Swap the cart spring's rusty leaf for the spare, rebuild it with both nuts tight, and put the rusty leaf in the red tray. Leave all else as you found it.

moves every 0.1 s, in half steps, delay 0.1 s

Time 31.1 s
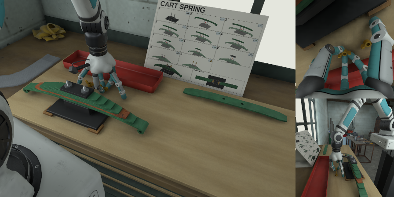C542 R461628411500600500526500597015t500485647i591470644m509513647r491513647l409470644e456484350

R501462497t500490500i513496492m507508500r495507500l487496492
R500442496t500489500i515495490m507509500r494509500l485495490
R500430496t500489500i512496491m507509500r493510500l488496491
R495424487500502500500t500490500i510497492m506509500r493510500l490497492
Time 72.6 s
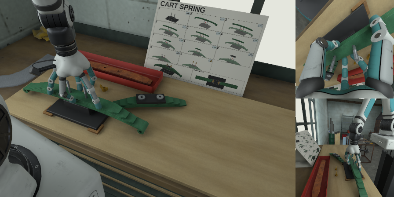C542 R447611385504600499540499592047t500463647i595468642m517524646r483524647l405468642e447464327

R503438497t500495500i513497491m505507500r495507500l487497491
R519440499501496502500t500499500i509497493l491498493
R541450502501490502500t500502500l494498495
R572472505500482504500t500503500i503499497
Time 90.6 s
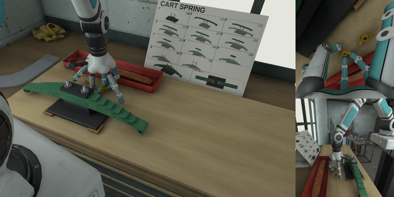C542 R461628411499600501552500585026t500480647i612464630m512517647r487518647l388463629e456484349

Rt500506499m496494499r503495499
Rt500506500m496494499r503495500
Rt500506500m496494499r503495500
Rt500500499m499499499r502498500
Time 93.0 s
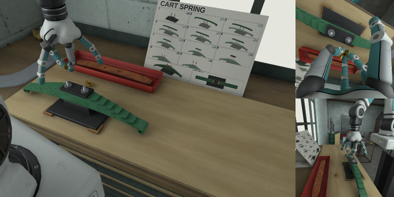C542 R441591389500600501434499575011t500487646i590471645m507511646r491513646l411471645e446457314

R492532490498486501500
R498530494498494501500
R501518497
R501506497
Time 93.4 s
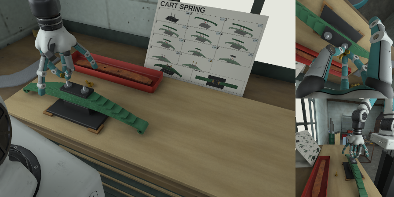C542 R439596387500600500426500567011t500487646i590471645m507511646r491513646l411471645e446459318

hold
Ri499500500m495490494r505490494
hold
hold
R500502496
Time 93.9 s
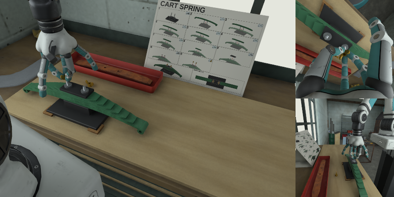C542 R439597387500600500426500567011t500487646i589471645m508510646r491512646l411471645e446459318

R500504494
R498506494
R498506494
R501506497
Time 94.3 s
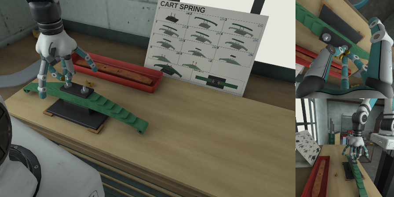C542 R438599386500600500426500567011t500487646i589471645m508510646r491512646l411471645e445459319

R504502499
R503500501
R500498500
R499500496
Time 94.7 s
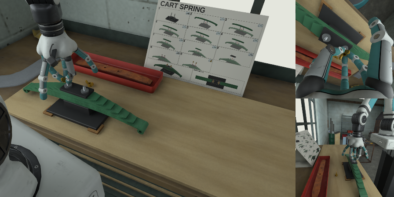C542 R439599387500600500426500567011t500487646i589471645m508510646r491512646l411471645e445460320

R500502496
R500508496
R501512497
hold
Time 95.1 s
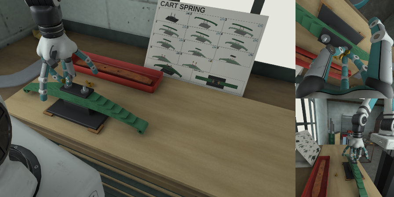C542 R439601387500600500426500567011t500487646i589471645m508510646r491512646l411471645e445460321

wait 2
Rt500506496m497495497r502495497
R501496497t500499500m500499500r500499500
Rm500501500r500501500
Rm501501500r500501500
R500492496t500500499r499501499
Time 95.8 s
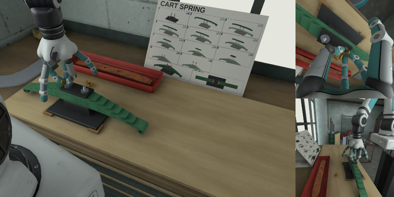C542 R439601387500600500426500567015t500485647i589471645m509512647r490514646l411471645e445461321

R496486495t500499499m501501499
R486488492t500495500i502500499m503504500r497504500l498500499
R476494494500502500500t500491501i511496494m505507500r495507501l489496494
R464498507500508500500t500488501i516495491m507510501r493509501l484495491
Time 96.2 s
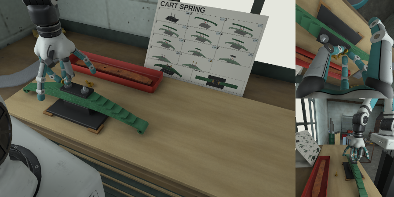C542 R436600386500600500426500567023t500481646i592470643m511515646r488517646l408470644e444460319

R461498523500516500500t500489500i515495490m507509500r494509500
R473498538500520500500t500493500i512496491r496505500l488496491
R492498548500520500500t500497499i508497493l491497492
R515498548500520500500t500499499i506498495m501502500
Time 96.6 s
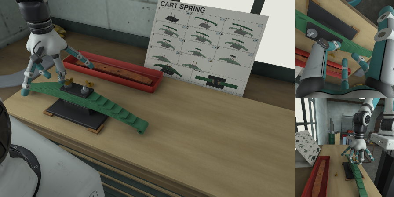C542 R430600393500600500436501577045t500468647i609464632m517523646r482525646l392465633e442463324

R535498536503520501500t500500499l496499496
R547500511503520501500t500501500i502500498
R548500486502520499500
R534500464500520500500
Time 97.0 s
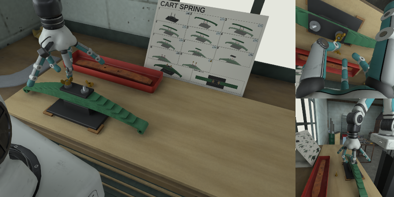C542 R438600397500600500448500585044t500471646i612464630m518524646r482525646l388464629e445463326

R511498455500520500500
R487498460500520500500t500498501
R471498472500520500500
R462500495500520500500
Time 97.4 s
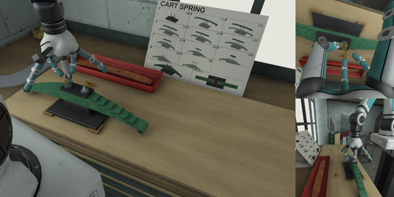C542 R437600390500600500461500592045t500470647i613464629m518524646r482525646l388464629e445461322

R464498518500520500500
R481498535500520500500
R501500542500520500500t500501500
R527498537500522500500t500502500
